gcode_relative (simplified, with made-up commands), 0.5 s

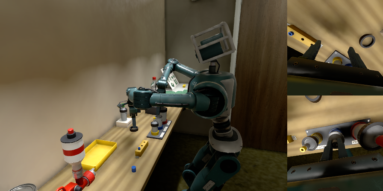R 367 -69 132, 16 0 -99, 1 -100 0, 15. L 480 113 118, 0 0 -100, 38 -93 -1, 78. Base. Camera 66 1090 606, 32 -91 -28, -95 -32 -5

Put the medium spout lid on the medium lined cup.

T1 G91 G1 X0.0 Y0.0 Z0.0 A0.0 B0.0 C0.0 S6.8
T2 G91 G1 X46.7 Y-96.6 Z-17.9 A-0.3 B0.1 C15.2 S77.7
